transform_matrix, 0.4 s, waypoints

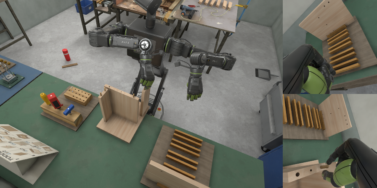R 416 152 1116, 20 -17 -96, 69 73 1, 6, tips 15 32 124, 16 62 125, 7 43 69, -10 42 60, -22 40 55. L 361 402 1090, -3 10 -100, -96 -26 0, 0, tips 21 -44 81, 18 -47 124, 6 -43 74, -9 -40 66, -22 -39 60. Base. Camera 990 355 1778, -60 -23 -77, -42 91 6
right matrix: -0.699 0.686 0.201 0.416 0.665 0.727 -0.171 0.152 -0.263 0.014 -0.965 1.116; gripper: 0.006; thumb: 0.015 0.032 0.124; index: 0.016 0.062 0.125; middle: 0.007 0.043 0.069; ring: -0.010 0.042 0.060; little: -0.022 0.040 0.055
left matrix: 0.261 -0.965 -0.027 0.361 -0.960 -0.263 0.096 0.402 -0.099 0.001 -0.995 1.090; gripper: 0.000; thumb: 0.021 -0.044 0.081; index: 0.018 -0.047 0.124; middle: 0.006 -0.043 0.074; ring: -0.009 -0.040 0.066; little: -0.022 -0.039 0.060
base: 0.000 0.000 0.000

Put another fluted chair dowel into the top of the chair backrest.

right matrix: -0.699 0.686 0.201 0.423 0.665 0.727 -0.170 0.087 -0.263 0.014 -0.965 1.137; index: 0.015 0.062 0.125; middle: 0.006 0.043 0.074; ring: -0.010 0.041 0.065; little: -0.021 0.039 0.059
left matrix: 0.261 -0.965 -0.027 0.361 -0.960 -0.263 0.096 0.402 -0.100 0.001 -0.995 1.090; index: 0.018 -0.048 0.125; middle: 0.007 -0.044 0.074
